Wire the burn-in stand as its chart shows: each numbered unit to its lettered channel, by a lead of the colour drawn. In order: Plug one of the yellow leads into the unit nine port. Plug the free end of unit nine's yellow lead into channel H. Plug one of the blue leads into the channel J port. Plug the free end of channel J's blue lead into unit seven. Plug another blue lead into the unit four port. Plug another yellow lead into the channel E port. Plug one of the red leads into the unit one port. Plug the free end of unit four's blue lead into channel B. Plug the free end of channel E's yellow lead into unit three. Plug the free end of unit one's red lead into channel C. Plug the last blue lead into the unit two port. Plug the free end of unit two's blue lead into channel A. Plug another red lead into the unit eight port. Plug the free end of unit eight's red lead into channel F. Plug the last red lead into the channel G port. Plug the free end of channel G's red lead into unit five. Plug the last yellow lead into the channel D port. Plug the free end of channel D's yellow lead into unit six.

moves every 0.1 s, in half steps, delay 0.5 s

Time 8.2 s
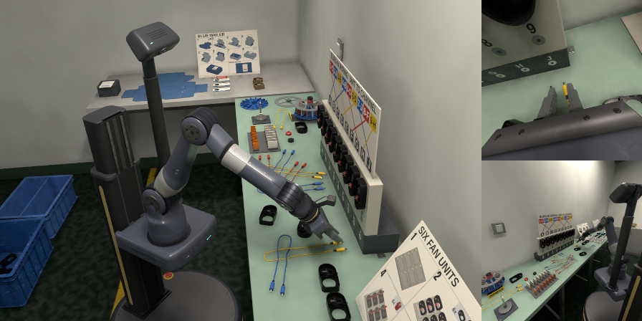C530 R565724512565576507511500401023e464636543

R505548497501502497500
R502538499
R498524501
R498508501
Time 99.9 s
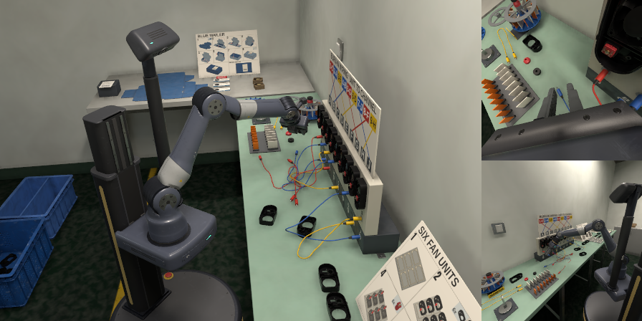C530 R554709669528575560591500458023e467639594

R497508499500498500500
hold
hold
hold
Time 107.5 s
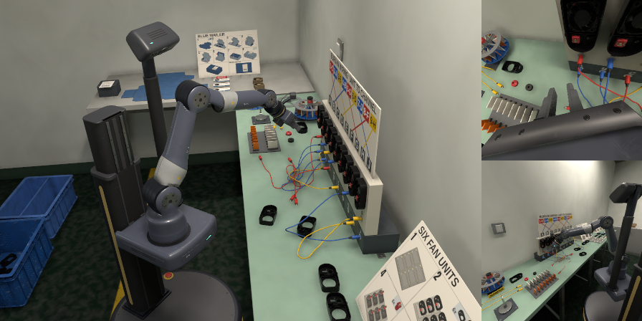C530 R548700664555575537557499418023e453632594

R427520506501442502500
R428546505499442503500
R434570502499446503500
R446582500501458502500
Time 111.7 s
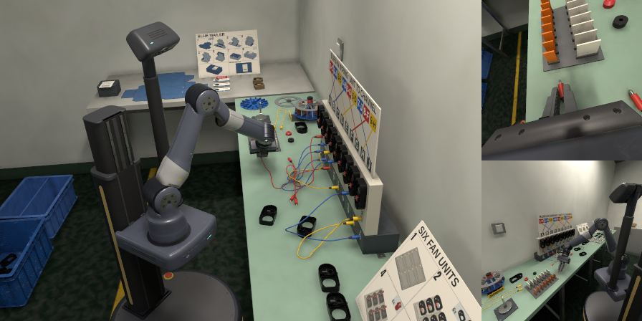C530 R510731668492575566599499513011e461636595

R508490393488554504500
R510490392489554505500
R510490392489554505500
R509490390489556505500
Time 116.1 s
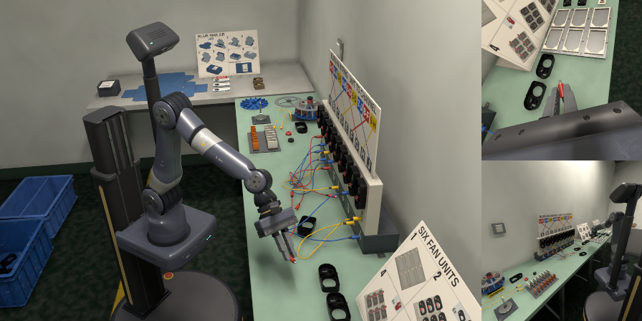C530 R523709475533575443414500450011e443625550

R494490514500494500500
R490482528500484500500
R488472542500476500500
R488468556500470500500
R495470565500466500500
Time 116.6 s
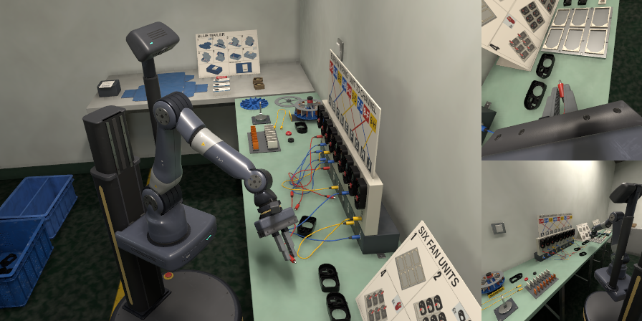C530 R524709475533575443414500450011e443625551

R504476570502464499500
R513484574503462501500
R520490575501462502500
R528494578500462500500
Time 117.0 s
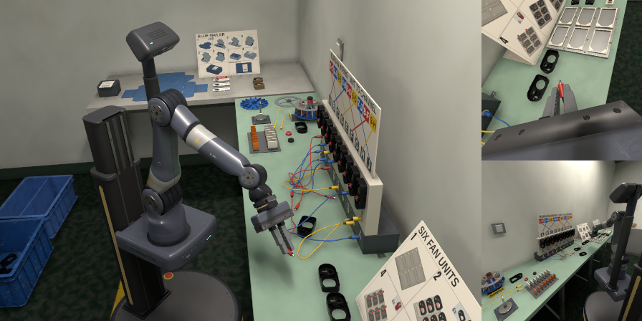C530 R522706481539575446419500441011e438623554

R532496576502464499500
R533496578502462499500
R537498577500462500500
R553502572500464500500
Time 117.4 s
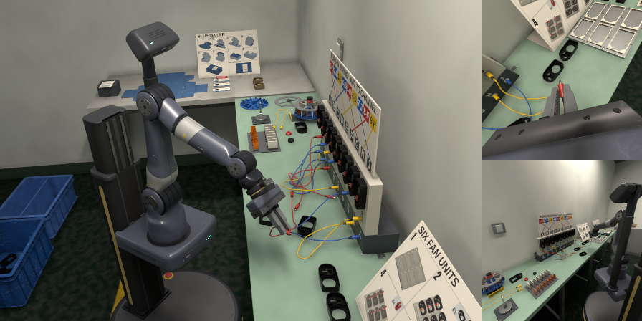C530 R523701496552575459438500421011e429621561

R570508567502464499500
R585512556502468499500
R597514545500472500500
R603516535500476500500
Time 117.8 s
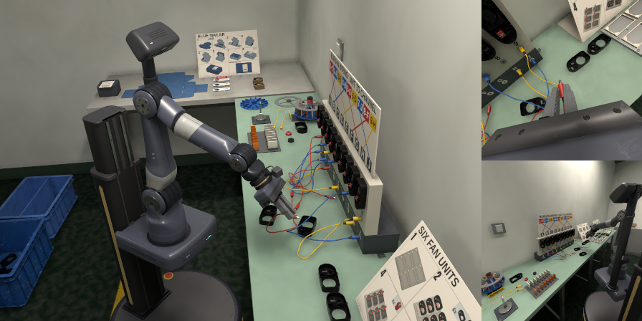C530 R530700513561575475463500407011e426621563

R600520528502482499500
R586524519502488499500
R568528510500492500500
R549524504499496498500
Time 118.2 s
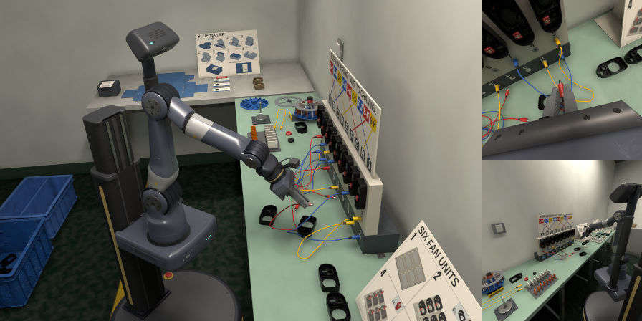C530 R544701528566575492488500401011e435622561

R531518500
R515510499
R506504499
hold
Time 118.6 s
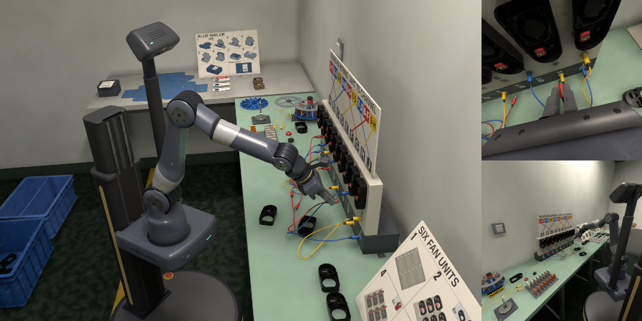C530 R566705534566575502503500400011e454628556

hold
hold
hold
hold
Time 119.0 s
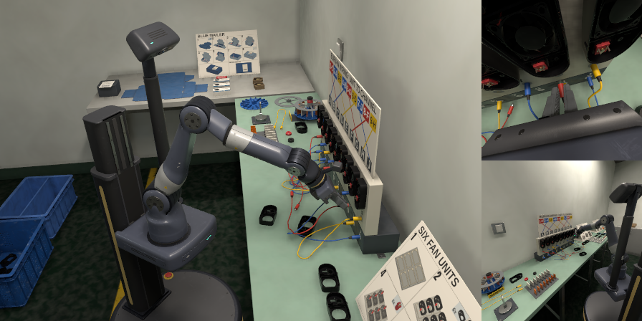C530 R574710535566575503504500400011e461632555

R496498497
hold
hold
hold
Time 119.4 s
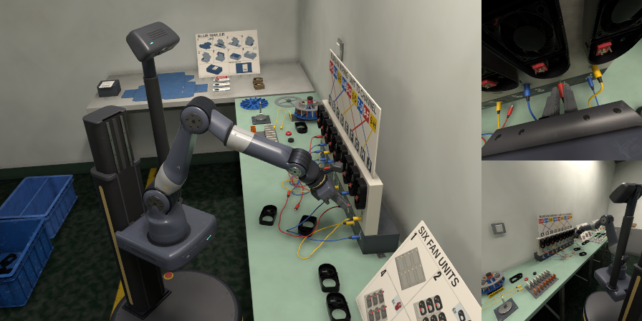C530 R574710535566575503504500400011e462632555

R503496501
R507496501
R509498500
R511498499
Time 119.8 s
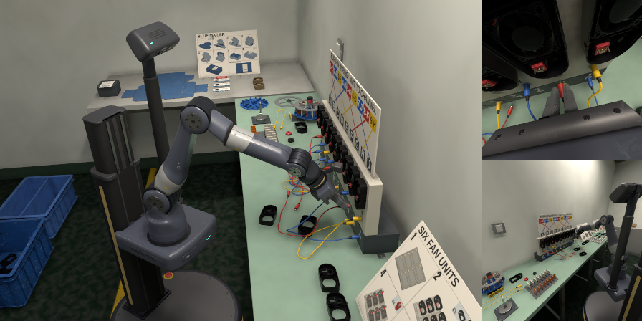C530 R574710534566575503504500400011e462632555

R512498501
R513498500
R515498499
R517498498
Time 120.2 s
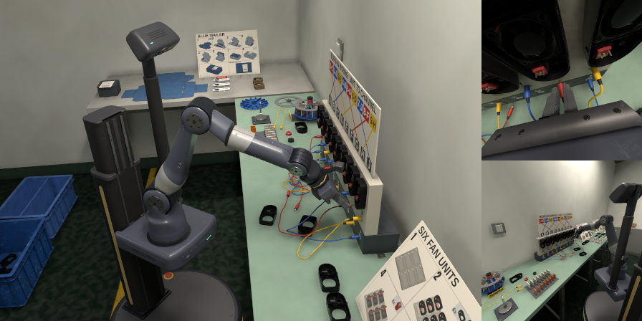C530 R575710534566575503504499400011e462633555

R515498499
hold
hold
hold
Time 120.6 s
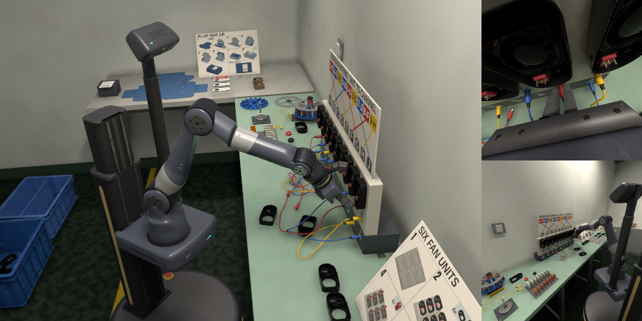C530 R578710535565576503505500400010e465634554

R504498498
R501498497501500497513
R499498498
hold
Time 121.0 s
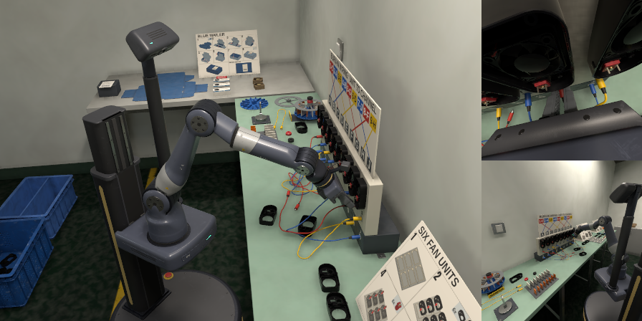C530 R579710535565576503505500400010e466635554

hold
R496496500
R484484499
R466470499
R448456508500494500500
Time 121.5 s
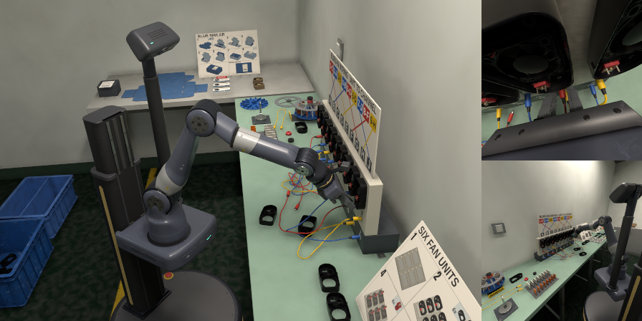C530 R580710535566575503505500400023e466635554

R438452523500484500500
R445468542500474500500
R458488555501468502500
R465498563501464502500
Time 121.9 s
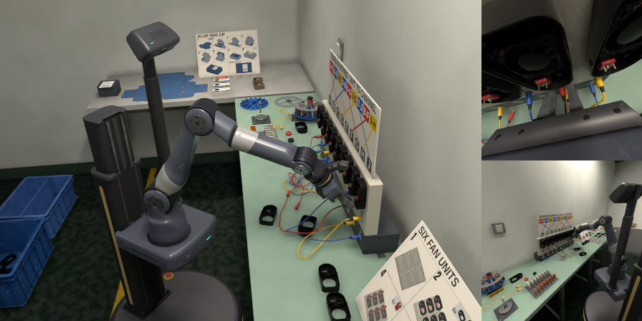C530 R577708534566575503505500400023e464634554

R465498563500462500500
R464498561500462500500
R464498561500464500500
R462498562500464500500
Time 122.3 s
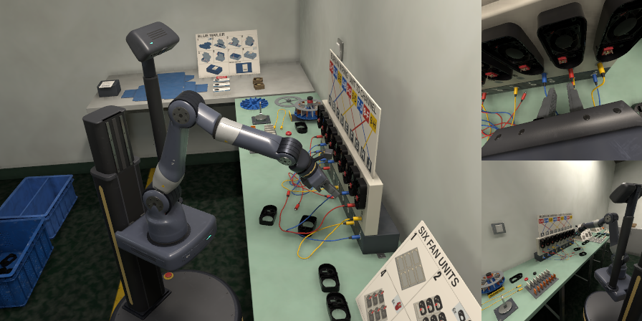C530 R566700541565575512519500402023e453628557

R461498560500464500500
R461500560501462502500
R463500559503462501500
R463500559502464499500
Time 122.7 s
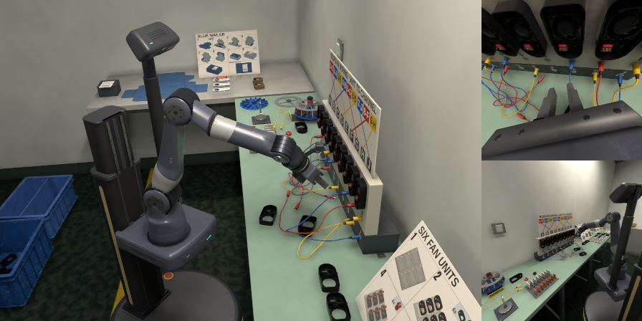C530 R558700555559575530545499411023e449626559

R460500558500464500500
R460508558501462502500
R460520558501464502500
R461542556500466500500
